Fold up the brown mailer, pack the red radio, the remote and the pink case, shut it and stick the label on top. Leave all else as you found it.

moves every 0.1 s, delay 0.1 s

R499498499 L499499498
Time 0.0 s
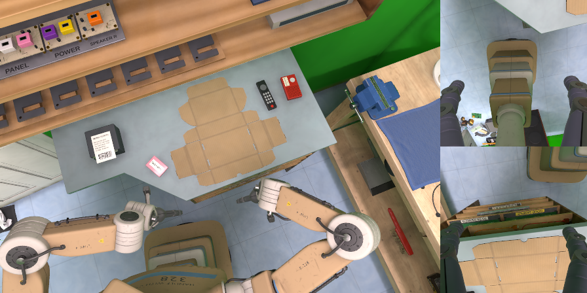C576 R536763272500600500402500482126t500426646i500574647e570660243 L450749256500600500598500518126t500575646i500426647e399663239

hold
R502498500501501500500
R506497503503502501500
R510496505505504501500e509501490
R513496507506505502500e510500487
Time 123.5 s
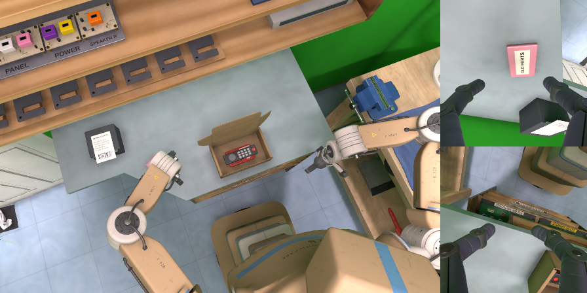C576 R592770304501600500421501439047t500468646i500531647e638677308 L445780306472593525433500426077t500547646i500454647e444686247

L497506498500499500500
L494513498
L491519498500498500500
L489524498500498500500
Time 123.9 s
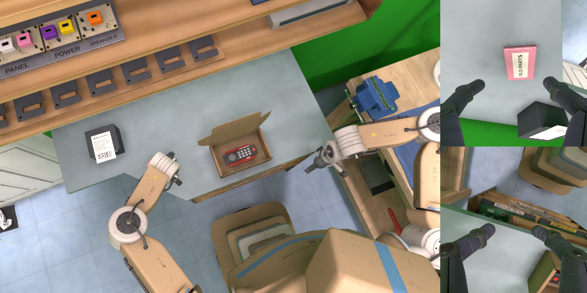C576 R592770304501600500421501439047t500468646i500531647e638677308 L443784306472593525434500425077t500547646i500454647e444688246

L489526499500498500500
L490525501t500494500i500506500
L493519502t500488500i500512500
L496513501t500488500i500512500
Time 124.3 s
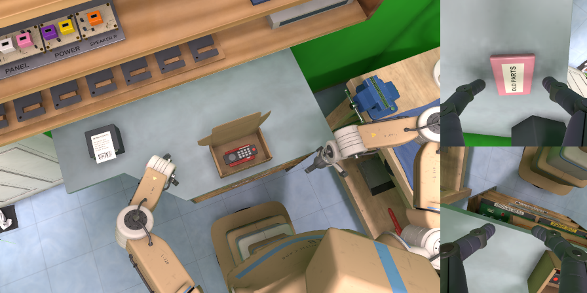C576 R591770304501600500421501439047t500468646i500531647e638677308 L438795306471593523436500423071t500544646i500456647e446696247

L498506500t500489500i500511500
Lt500497500i500506500
Lt500494499i500511499
Lt500491498i500516497
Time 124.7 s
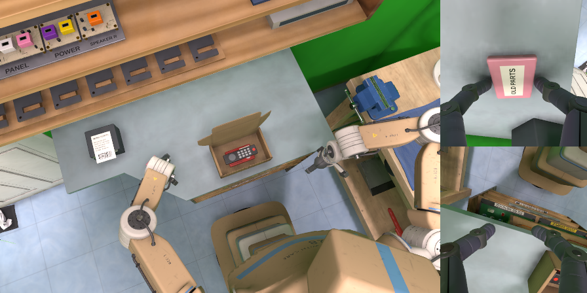C576 R592770304501600500421500439047t500468646i500531647e638677308 L437797307471593525436500423056t500535646i500463646e447698247

Li500515498
Lt500491499
hold
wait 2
L502490497500501500500
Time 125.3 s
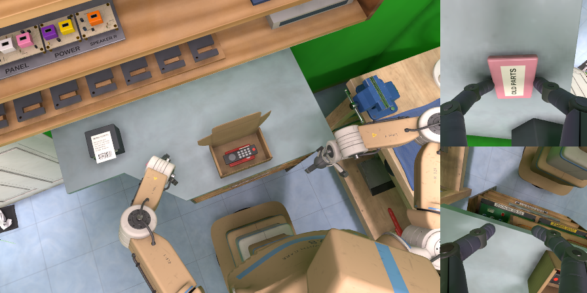C576 R592771304501600500421500439047t500468646i500531647e638677308 L437797307471593524436500423051t500534645i500467646e447698248

L505475496500503500500
L512461495500507499500e488471494
L522455491499510499500e489468494
L534461488499512500500e494474497
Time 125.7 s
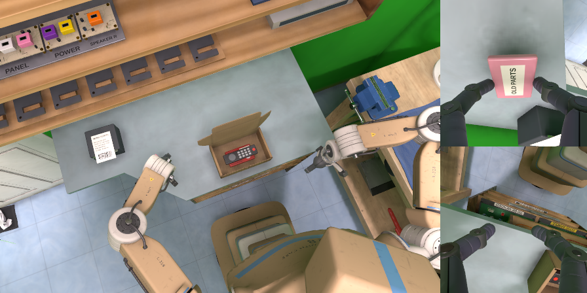C576 R591770304501600500421501439047t500468646i500531647e638677308 L441785306474593526430501429050t500533646i500467646e443691245

L544470488499513500500e502481503
L549479491499513500500e510487510
L553485494499513500500
L554489499500513500500
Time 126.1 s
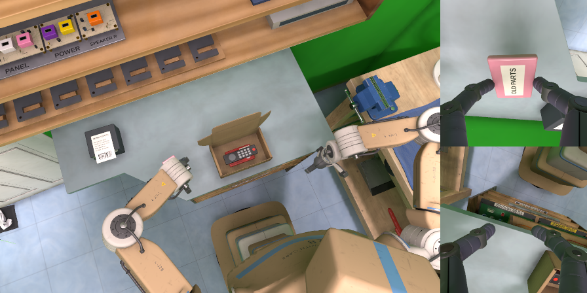C576 R592770304501600500421501439047t500468646i500531647e638677308 L460774302479593531417500444050t500533646i500467646e443682246

L553491503500513500500
L552493508500513500500
L552496512500512500500e534498521
L553496514500508500500
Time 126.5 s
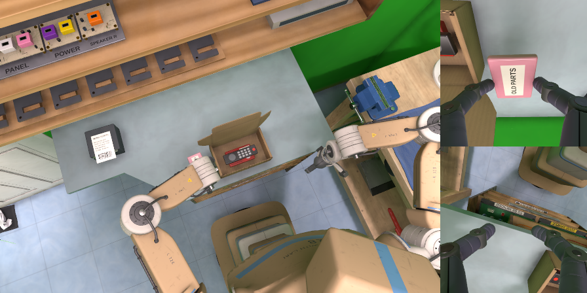C576 R592770304501600500421501439047t500468646i500531647e638677308 L484771305485593534408500461050t500533646i500467646e453681254

L552496515501504499500
L552497514
L550497514
L546500512500500500500
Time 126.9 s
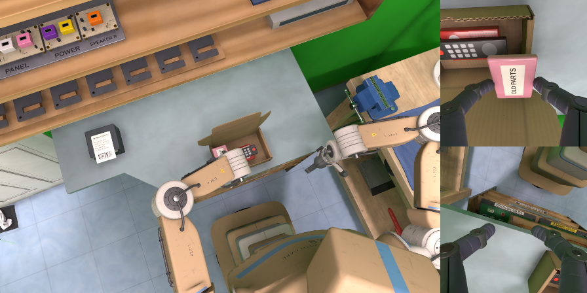C576 R592771304501600500421501439047t500468646i500531647e638677308 L507770312488593535406500466050t500533646i500467646e472681262

L538502510
L527507507
L517511504
L508507501
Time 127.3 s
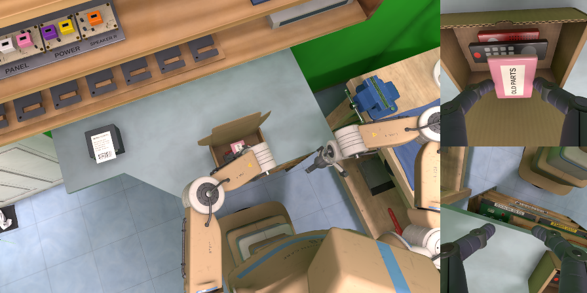C576 R592771304501600500421500439047t500468646i500531647e638677308 L522773317487593535406500466050t500533646i500467646e490685266

hold
hold
hold
hold
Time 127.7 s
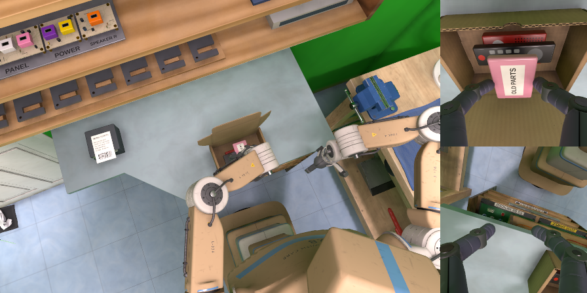C576 R592771304501600500421500439047t500468646i500531647e638677308 L524774317488593535406500466050t500533646i500467646e492687266

L498498499
hold
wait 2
L498503501
L497509504
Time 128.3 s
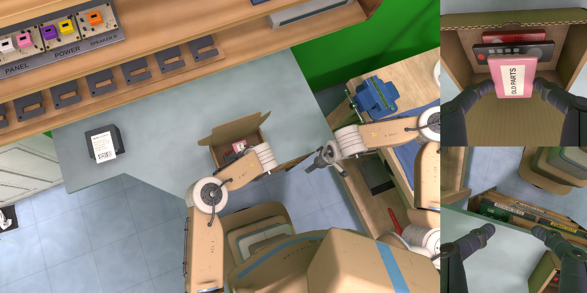C576 R592771304501600500421500439047t500468646i500531647e638677308 L523774317488593535406500466050t500533646i500467646e492686266

L498514504
L498518502e509511500
L499520501
L499519499
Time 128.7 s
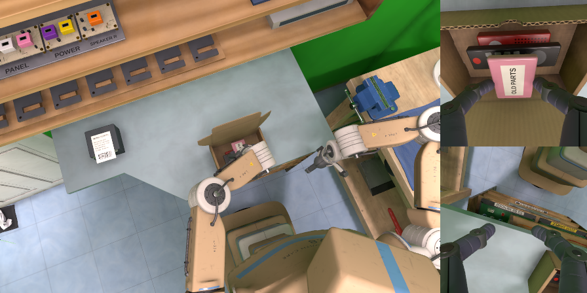C576 R592771304501600500421500439047t500468646i500531647e638677308 L523781320487593535406500466050t500533646i500467646e494690266

L499514498
L499508498t500493499i500510498
Lt500498500i500503500
Lt500501500i500499500
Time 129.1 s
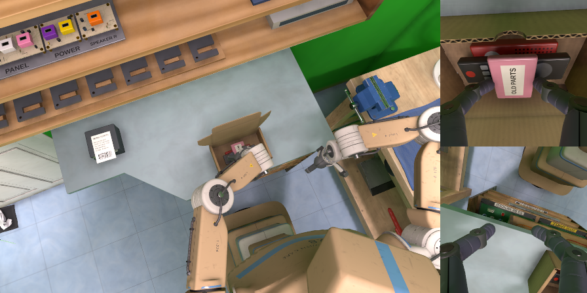C576 R592771304501600500421500439047t500468646i500531647e638677308 L523788320487593535406500466050t500533646i500467646e496695265

Lt500503500i500497500
L499499498t500505500i500495500
Lt500506500i500495500
Lt500504500
Lt500501500i500497500
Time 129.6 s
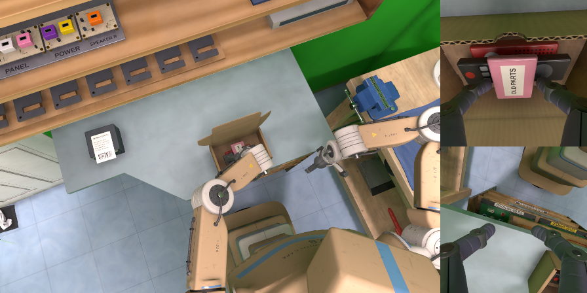C576 R592771304501600500421500439047t500468646i500531647e638677308 L523788320487593535406500466059t500539646i500463646e496695265

Li500497500
hold
Li500499500
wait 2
R493494507t500505500i500495500 L498486497t500488500i500512500
R486489516500498501500e489490500 L496474495500502500500
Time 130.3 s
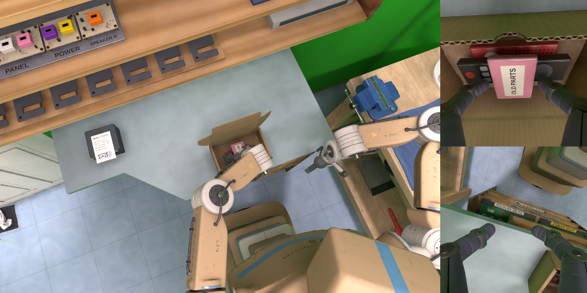C576 R592771304501600500421500439047t500468646i500531647e638677308 L523788320488593535406500466064t500540646i500460646e496695265

R480485524500486505500e493487499 L489466490499514501500t500489500i500512500
R477483530500472509500t500503499i500495499 L481463484497526501500t500497499i500504499
R475482533501466512500t500500501i500499500 L474464479497533501500t500494498i500509498
R476482532502465513500t500505499i500493498 L470470476498535501500t500498500i500502500
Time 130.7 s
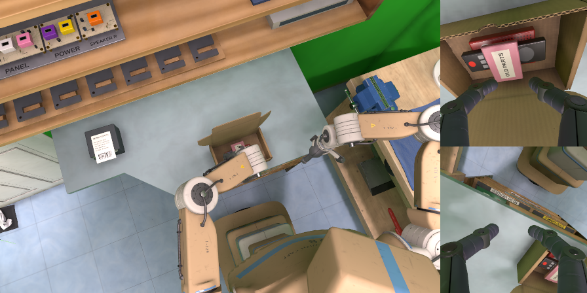C576 R584765315494600498436495423037t500473646i500526646e636673308 L518775316494593536401499486039t500528646i500472646e483684265

R477482532504464513500t500500501i500501500 L467472477500535501500t500496500i500506500
R476482532506464514500 L464473482501536500500t500502501i500498501e446475471
R476482531507465515500 L462474493502536500500e455480470
R476483532509465515500t500499500i500502501 L461474503504536500500
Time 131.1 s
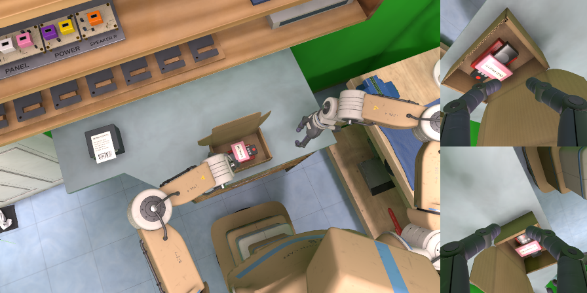C576 R572758329476597494487491401034t500474646i500524646e635671308 L504762307511593535408497538031t500524645i500477646e457671255

R476483532514467515500 L463475512506535500500
R476484532518469516500 L464476520507534500500
R479487527519478514500 L469481522507528500500
R481492522517486511500 L475486520506520500500
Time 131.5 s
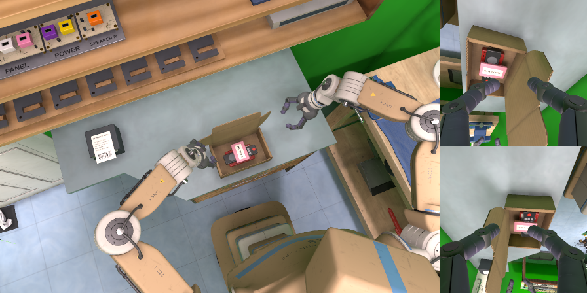C576 R561751344457590494536511407037t500473646i500526647e630670308 L488752312529591531439492579036t500527646i500474646e445667244

R485499515505491504500 L485494516503510501500
R487505510493492498500 L492501513
R490503505492494497500 L496503508
R494498500497498499500
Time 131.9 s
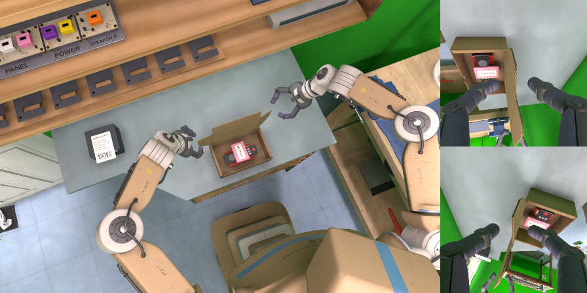C576 R554750352451587492551521416037t500473646i500526647e618674308 L481749320534589530455487589036t500527646i500474646e446667246

L501499498
hold
R503499498
hold
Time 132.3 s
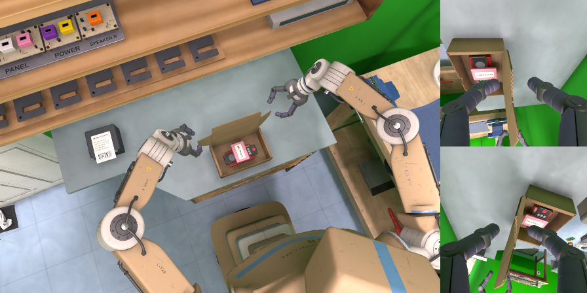C576 R552750352452587489553518417037t500473646i500526647e613675308 L480750321534589530455487588036t500527646i500474646e446668246

hold
L501499499
L502499499
hold
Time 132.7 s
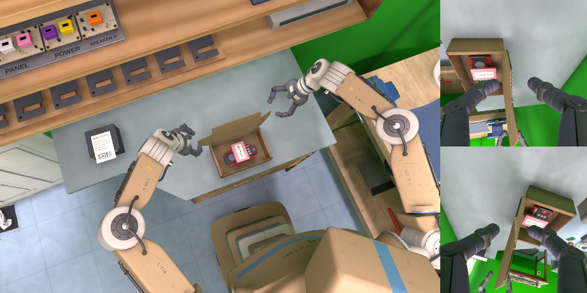C576 R552750353452587489553518417037t500473646i500526647e613675307 L480750321534589530455487588036t500527646i500474646e447668246

hold
hold
R499504496500501500500 L503504500
R496510494501502500500 L506510501501500500500
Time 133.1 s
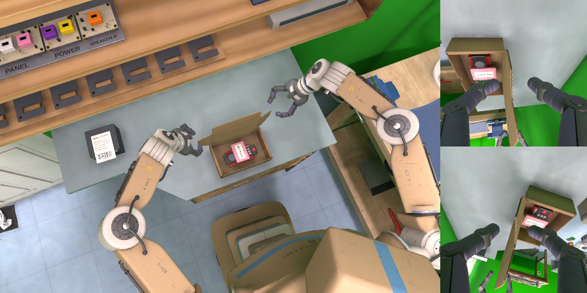C576 R552751353452587489552518417037t500473646i500526647e613675307 L481750322534589530455487588036t500527646i500474646e447668247

R493515493502502500500 L508516503502500501500
R492517492502502500500t500505500i500495500 L509518503502500502500t500495500i500504500
R493515492502502500500 L508515502
R496509494502502500500t500505500i500495500 L506510501i500504500
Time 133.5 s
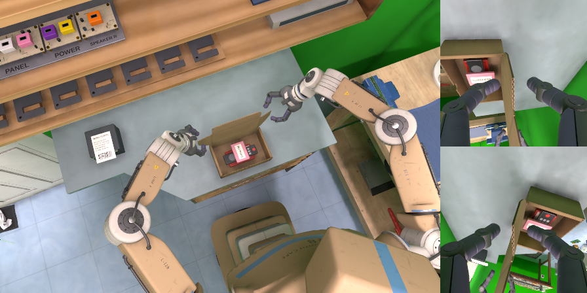C576 R548758351452588493550520416032t500476646i500524647e614678308 L484758323532589532455485588032t500524646i500475646e449672249

R499504496t500505500i500495500 L503504500501500500500t500495500i500504500
Rt500505500i500495500 L501500499i500504500
Rt500505500i500495500 Lt500496500i500504500
Rt500505500i500495500 Lt500496500i500504500
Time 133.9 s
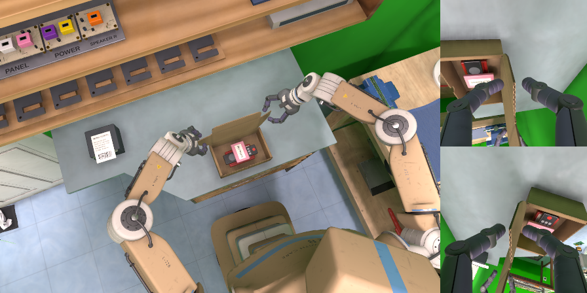C576 R547760350452588495549521415020t500482646i500519647e614680308 L485760324532589532455484588022t500519646i500480646e449674250

Rt500505500i500495500 Lt500496500i500504500
Rt500505500i500495500 Lt500496500i500504500
Rt500505500i500495500 Lt500496500i500504500
R501498498499502500500t500505500i500495500 L501498498500498500500t500496500i500504500
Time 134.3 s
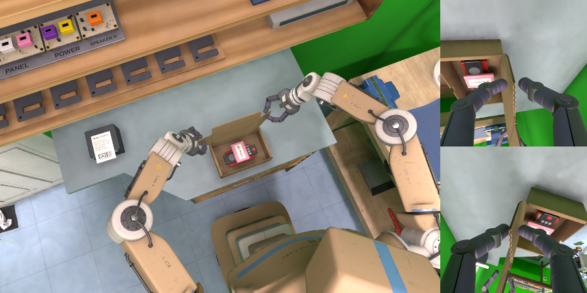C576 R547760350452588494549521415009t500488646i500513647e615680308 L485760324532589532455484588013t500514646i500485646e449674250

R502498496496510499500t500505500i500494500 L501498497497491499500t500496500i500504500
R504499493494520498500t500505500i500494500 L503498496494483497500t500496500i500504500
R504499489493529497500t500504498i500494497 L506498493494476496500t500496500i500504500
R504499485494534497500t500513493i500482490e517498502 L509498490495472497500t500496500i500504500e501499500
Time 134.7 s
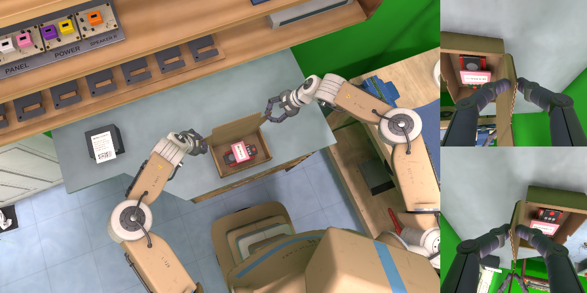C576 R548760349453588499530515406000t500492647i500509648e617680309 L485760323529590533440490579004t500509646i500489646e449674250

R503499482494538498500t500521488i500471482 L511498489495469497500t500501500i500504500e503499502
R500497481493540499500t500523486i500468479 L513498490496466496500t500495497i500506497e505501504
R497497482493541500500i500468480 L513499491497465495500t500485492i500518491
R494498482493541502500 L514500492498466495500t500475486i500527483
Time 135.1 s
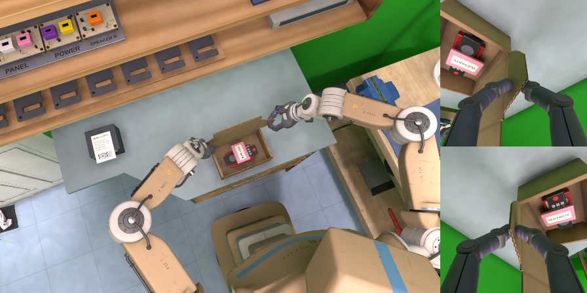C576 R549760342461591516473505404000t500494645i500507646e625679309 L489760319516591538409499542002t500511647i500492646e449674250

R490499482493540504500 L516499494499467494500t500474485i500528482
R489499483494539505500i500469481 L517499496500466494500i500527483
R489500485495537506500 L516500497501468493500t500477487
R488500488497534507500 L515500498502472494500e518505511
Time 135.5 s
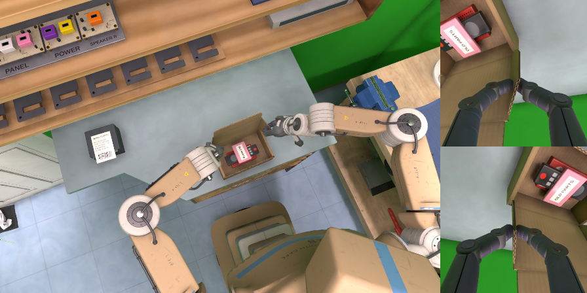C576 R546760336469591529423494436000t500494645i500507646e621682309 L494760317503590542401507492000t500507645i500494645e454676254

R489500489498530507500 L513500499503475494500e519502511
R491500490499524507500 L511500499503479495500e515505508
R496502489500513506500 L509502494504489497500e506508504
R501505486502504505500 L508505489505497498500e498508500
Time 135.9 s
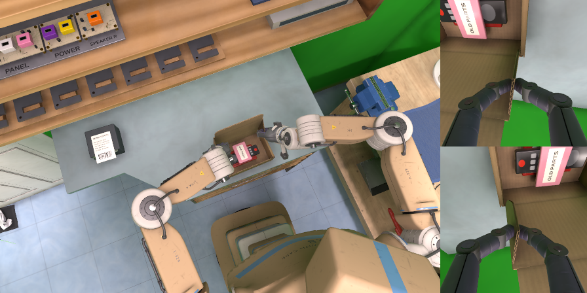C576 R543761333474588539405484472000t500495645i500508646e613685308 L498760317495589546410516460000t500507645i500493645e460678258

R504508484504499506500t500520489i500468479 L506508485507501498500
R505510483504497507500 L506511483508503497500
R505513483504496508500e522515501 L506514483509504496500
R504515484505495509500 L506517484509504496500t500480489i500529483
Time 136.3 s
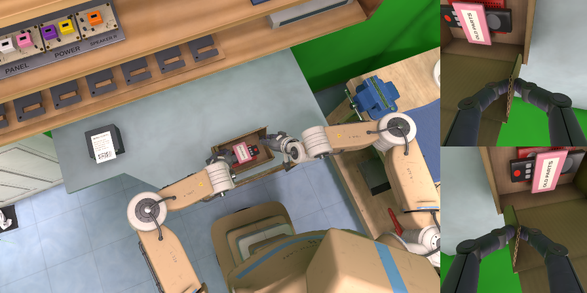C576 R545764327465583544407477470000t500495645i500508646e618690309 L501764311499583556410523463000t500506644i500493645e457681256

R505517485505494508500 L504519485509506497500
R506518486505493506500 L503521486508507499500
R504517489505492505500 L502521489507507500500i500530481
R504516491505492504500 L501520490506507501500
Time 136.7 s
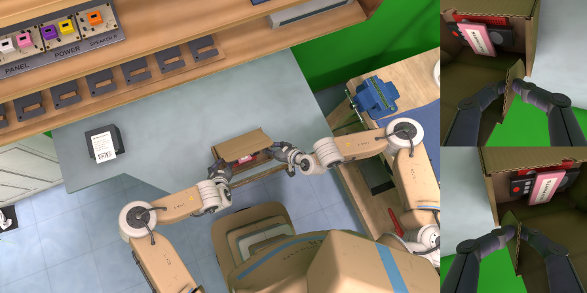C576 R547771321453575547413470461000t500495645i500508646e629698308 L503770306506574566408530474000t500505644i500492646e449691250

R503514493505493504500 L501517492506507501500
R502510494504495503500 L500514494505505501500
R501504497 L499509497
R500500498 L499504498500502500500t500483491i500532480
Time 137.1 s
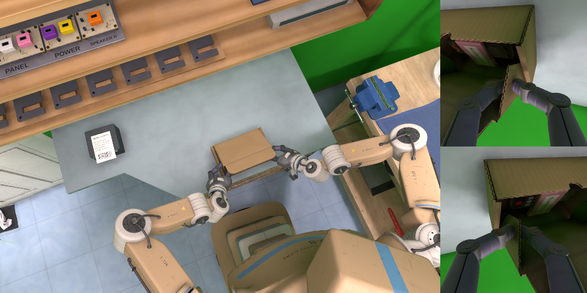C576 R549777319446570548418470452000t500495645i500508646e638705305 L503776303510569572406530483000t500504644i500491646e444698245

hold
hold
Rt500515493i500474485
Rt500505498i500491496
Rt500499500i500501500
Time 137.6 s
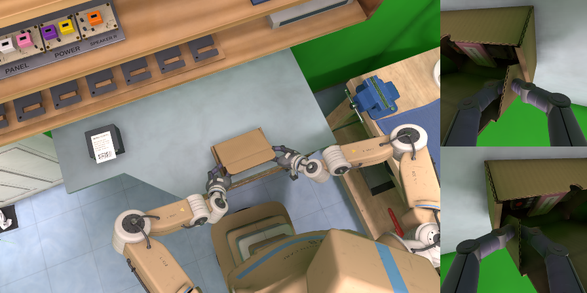C576 R549777319446569548418469452000t500495645i500508647e638706305 L503776303510569572406531484000t500504644i500491646e444698244

R500499499t500497500i500503500
Rt500495500i500505500
Rt500489500i500510499
Rt500489500i500508500
